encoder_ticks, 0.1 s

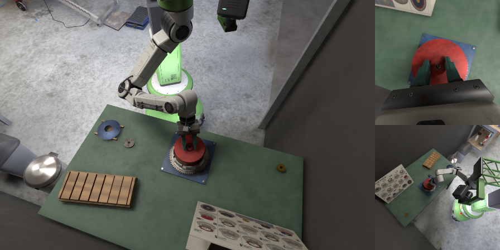R joints 76 49 -84 130 -146 95 42, 763 -47 125, 54 -6 -84, -11 -99 0, 37. Torso joints 455. Base. Camera 1136 -158 970, -49 13 -86, 24 97 1
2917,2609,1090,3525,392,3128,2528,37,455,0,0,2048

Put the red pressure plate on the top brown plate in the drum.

2939,2597,1054,3514,370,3099,2520,0,455,0,0,2048
